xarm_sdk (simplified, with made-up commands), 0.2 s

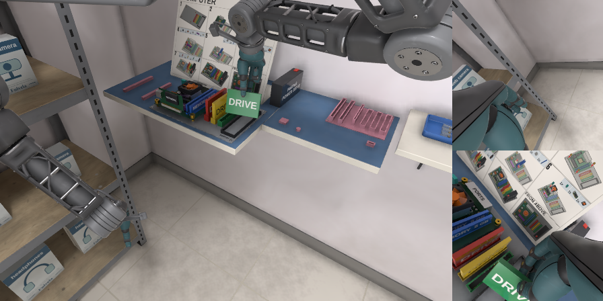R 335 -215 989, -28 2 -96, 95 -15 -28, 3, tips 19 40 122, 26 59 125, 8 58 124, -10 43 56. L 75 111 632, -1 0 -100, -88 -48 1, 96, tips 15 12 123, 21 -106 124, 4 -106 125, -13 -107 122. Camera -371 -267 1364, 76 11 -64, 15 -99 0
right.set_servo_cartesian([335.3, -215.3, 989.1, -164.0, 1.1, 81.6])
right.set_gripper_position(26)
right.move_thumb(18.9, 40.3, 122.1)
right.move_index(25.9, 58.9, 124.6)
right.move_middle(7.8, 57.8, 123.8)
right.move_ring(-10.2, 43.1, 56.1)
left.set_servo_cartesian([74.9, 111.4, 631.9, 179.6, 0.3, -61.4])
left.set_gripper_position(850)
left.move_thumb(15.0, 12.0, 123.1)
left.move_index(21.1, -105.7, 124.2)
left.move_middle(4.0, -106.2, 125.3)
left.move_ring(-12.6, -106.9, 121.5)

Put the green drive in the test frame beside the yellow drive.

right.set_servo_cartesian([336.2, -210.2, 989.8, -168.9, 1.2, 99.0])
right.set_gripper_position(0)
right.move_thumb(19.9, 70.9, 105.7)
right.move_index(20.6, 40.4, 116.5)
right.move_middle(4.9, 42.8, 115.6)
right.move_ring(-10.1, 43.2, 56.1)
